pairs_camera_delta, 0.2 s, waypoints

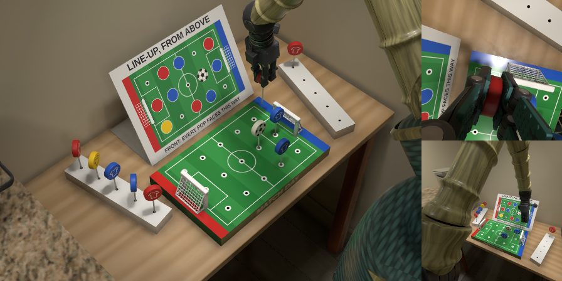R 152 -182 1827, 12 56 82, 66 57 -49, 14. Camera 1462, 0 -65 -76

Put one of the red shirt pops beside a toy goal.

position x=-20 y=+29 z=+3 rotation rx=-0.5 ry=-2.0 rz=-1.6 grip=-3
